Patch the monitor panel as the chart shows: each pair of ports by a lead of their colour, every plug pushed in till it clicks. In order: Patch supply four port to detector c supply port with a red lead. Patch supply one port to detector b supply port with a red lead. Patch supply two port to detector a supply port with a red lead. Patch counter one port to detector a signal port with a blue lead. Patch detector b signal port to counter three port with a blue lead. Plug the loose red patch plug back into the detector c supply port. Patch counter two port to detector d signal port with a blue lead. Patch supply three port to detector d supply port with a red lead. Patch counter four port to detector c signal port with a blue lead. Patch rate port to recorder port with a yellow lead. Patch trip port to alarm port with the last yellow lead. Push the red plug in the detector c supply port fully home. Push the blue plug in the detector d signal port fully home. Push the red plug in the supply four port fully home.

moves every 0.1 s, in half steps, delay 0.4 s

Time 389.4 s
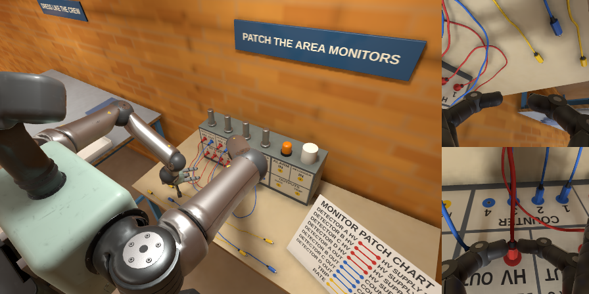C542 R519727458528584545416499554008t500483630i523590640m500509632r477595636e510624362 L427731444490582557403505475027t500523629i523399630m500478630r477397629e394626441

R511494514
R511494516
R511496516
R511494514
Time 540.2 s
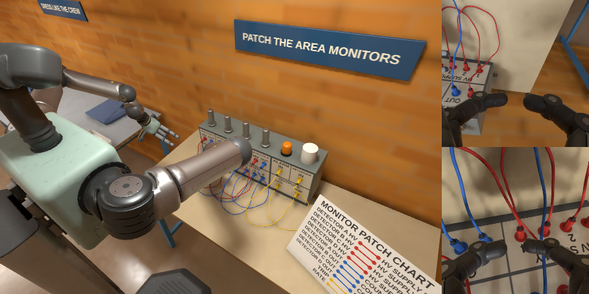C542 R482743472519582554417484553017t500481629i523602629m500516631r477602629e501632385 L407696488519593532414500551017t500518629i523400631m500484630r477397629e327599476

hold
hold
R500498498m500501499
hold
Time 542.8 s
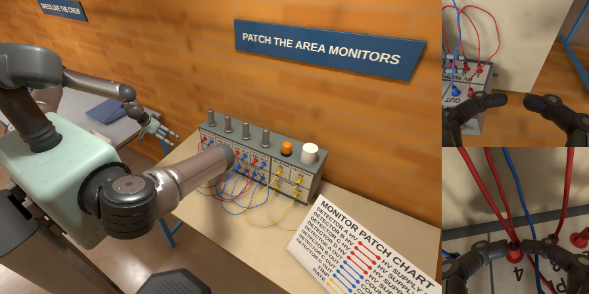C542 R484754483519582554417484553011t500485630i523602629m500513631r477603629e488643390 L407696488519593532414500551017t500518629i523400631m500484630r477397629e327599476

Rt500504498i500499501m500496497r500499501
Rt500506498i500495504m500493496r500495504
Rt500507497i500494505m500491495r500494505
Ri500494505m500491495r500494505
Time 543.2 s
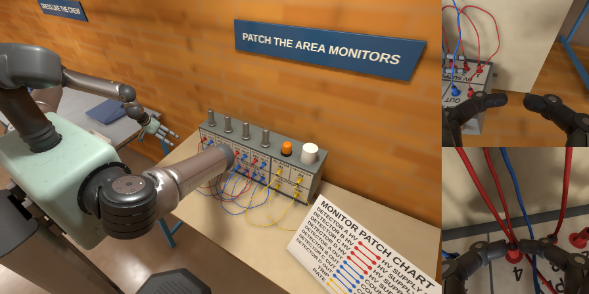C542 R484753484519582554417484553010t500483629i523602629m500510632r477603629e488643390 L407696488519593532414500551017t500518629i523400631m500484630r477397629e327599476

Ri500494505r500494505
Rt500507496i500494505r500494505
Ri500493505r500493505
Rm500492496r500493504
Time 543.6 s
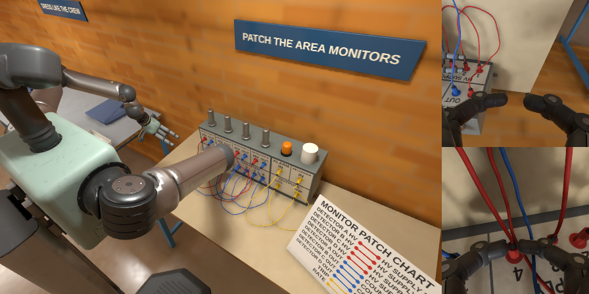C542 R484754483519582554417484553008t500483630i523598633m500509631r477598633e488643390 L407696488519593532414500551017t500518629i523400631m500484630r477397629e327599476

Ri500495504r500496503
Ri500493504r500495503
Rr500495503
Rt500507496r500498501
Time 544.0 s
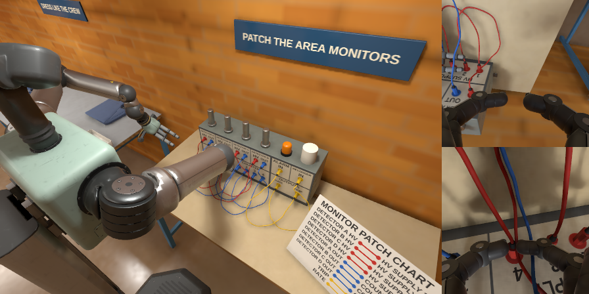C542 R484754483518582554417484553007t500484630i523593637m500509630r477591639e488643390 L407696488519593532414500551017t500518629i523400631m500484630r477397629e327599476

Ri500493504r500498501
Ri500493504r500498501
hold
Ri500493504r500498501
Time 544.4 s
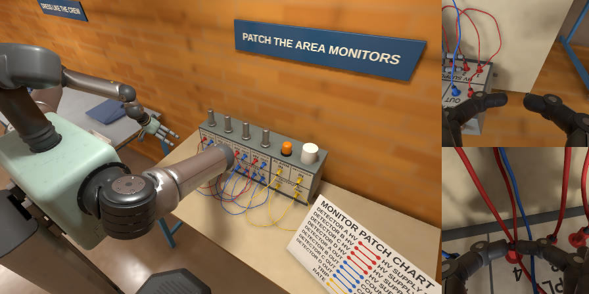C542 R484753483518582554417484553007t500483630i523590639m500508629r477585642e488643390 L407696488519593532414500551017t500518629i523400631m500484630r477397629e327599476

Ri500493504r500498501
hold
Rr500498501
Ri500494503
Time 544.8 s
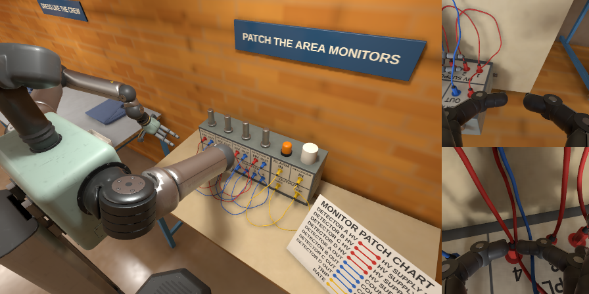C542 R484753483518582554417484553007t500483630i523588640m500508629r477583643e488643390 L407696488519593532414500551017t500518629i523400631m500484630r477397629e327599476

hold
Rr500499500
Ri500494503
Rr500499500
Ri500494503r500497501
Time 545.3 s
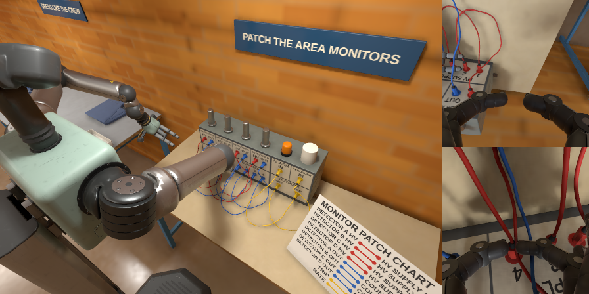C542 R484753483518582554417484553007t500483630i523586641m500508629r477581644e488643390 L407696488519593532414500551017t500518629i523400631m500484630r477397629e327599476

Ri500494503
hold
Ri500494503
hold
hold
Ri500494503
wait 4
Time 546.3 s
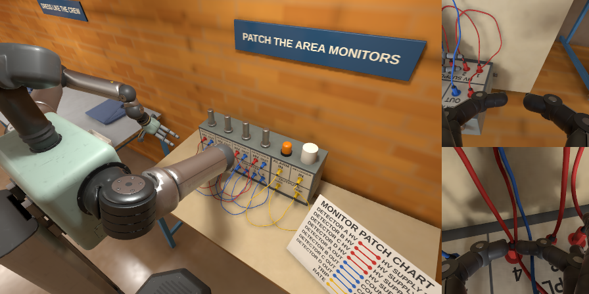C542 R484753483518582554417484553007t500483630i523585642m500508629r477578645e488643390 L407696488519593532414500551017t500518629i523400631m500484630r477397629e327599476

Ri500494503
hold
hold
hold
hold
hold
Ri500494503
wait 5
Ri500494503
hold
hold
Rt500512493i500497501m500486492r500504498
Rt500517488i500498501m500478484
Rt500520485i500496502m500474480r500502499
Rt500521485i500494503m500475481r500499500
R501498506r500498501
R500496510t500522484m500476481
R502494512m500476482r500499501
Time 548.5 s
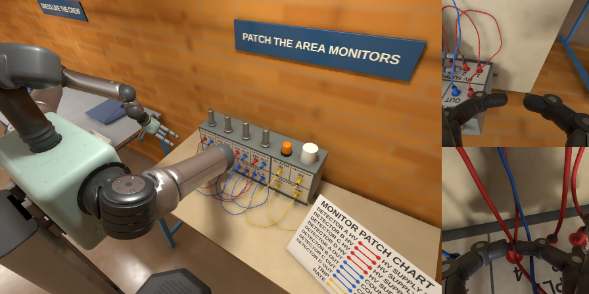C542 R484754483519582554417484553005t500484630i523585641m500506628r477580644e488643390 L407696488519593532414500551017t500518629i523400631m500484630r477397629e327599476

R505494515t500523483m500476482
R507494517
R507494519t500524482
R510494521r500499500
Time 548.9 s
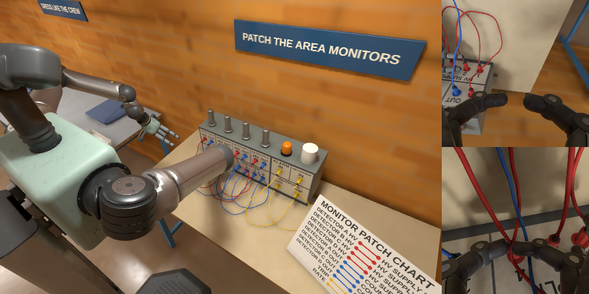C542 R485754483519583553417484554003t500483631i523585641m500504627r477579644e488643390 L407696488519593533414500551017t500518629i523400631m500484630r477397629e327599476

Ri500494503m500479485
hold
Rt500522484
Rm500479486
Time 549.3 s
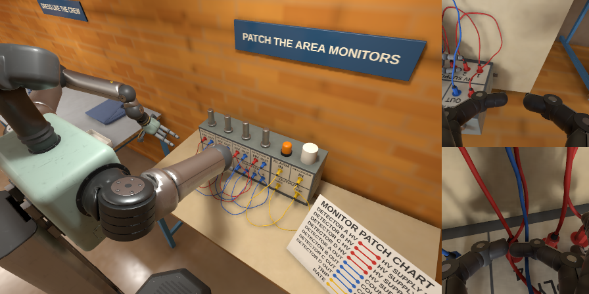C542 R485753485519583553417484553000t500484631i523583642m500501625r477578645e487643390 L407696488519593533414500551017t500518629i523400631m500484630r477397629e327599476

R500498502t500515489i500501500m500488492r500506498
R497498496t500504496i500510494m500503501r500516491
R497500496t500495500i500513492m500515505r500519489
R497498496t500494501i500514490m500518506r500517489
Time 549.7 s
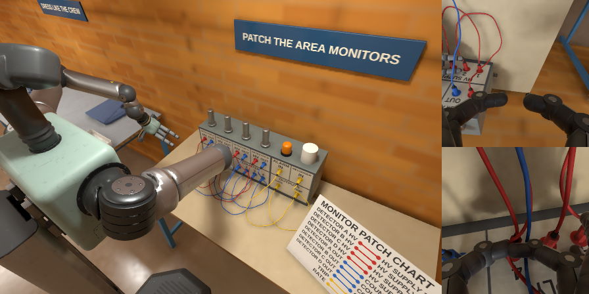C542 R485753485518583553416484552000t500488629i523582643m500499625r477577645e486643391 L407696488519593532414500551017t500518629i523400631m500484630r477397629e327599476

R495492493t500494500i500514489m500518507r500515488
R492488489i500513489m500515505r500511490
R489484486t500499499i500506495m500504501r500508492
R491478483i500501500m500498500
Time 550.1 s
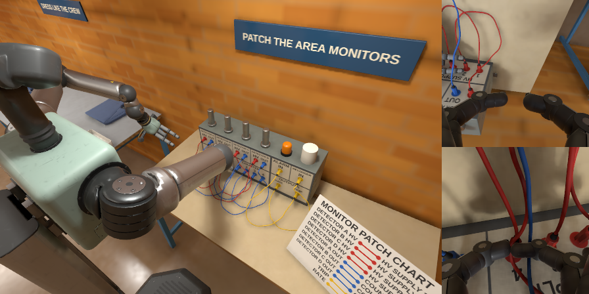C542 R485754485518582554416484552003t500485629i523592637m500506626r477594636e487643390 L407696488519593532414500551017t500518629i523400631m500484630r477397629e327599476

R491476483i500498502m500496499
R491478485i500498502
R496486490t500500501r500500499
R497494494r500498501
